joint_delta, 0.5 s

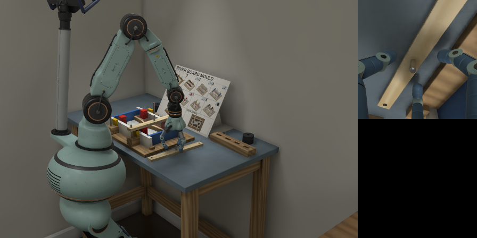R joints 27 14 135 9 23 -120, 280 -154 34, 0 0 -100, 10 99 0, 67, tips 0 -42 147, 35 21 147, -36 21 146. Torso joints 270. Base. Camera -955 -1598 931, 61 70 -37, 75 -66 0

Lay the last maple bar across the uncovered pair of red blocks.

R498526502511472489501t500500500i500500500m500500500 B500500500
